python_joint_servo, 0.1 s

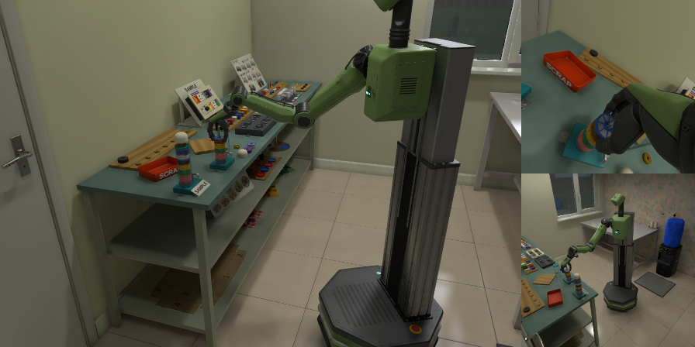R joints 39 21 74 -82 28, 651 -381 135, 0 0 -100, 80 -60 0, 42, tips 15 16 124, 24 72 125, 6 73 125, -10 41 62. Torso joints 727. Base. Camera 715 1330 741, -13 -90 -42, -99 15 -2
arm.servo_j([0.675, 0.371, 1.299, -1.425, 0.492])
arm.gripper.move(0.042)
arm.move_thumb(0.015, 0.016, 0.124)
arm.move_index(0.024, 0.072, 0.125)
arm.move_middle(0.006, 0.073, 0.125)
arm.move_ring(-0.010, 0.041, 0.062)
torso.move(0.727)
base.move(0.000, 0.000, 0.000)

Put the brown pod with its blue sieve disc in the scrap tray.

arm.servo_j([0.681, 0.373, 1.311, -1.441, 0.490])
arm.gripper.move(0.027)
arm.move_thumb(0.016, 0.027, 0.123)
arm.move_index(0.023, 0.066, 0.124)
arm.move_middle(0.006, 0.066, 0.123)
arm.move_ring(-0.010, 0.041, 0.059)
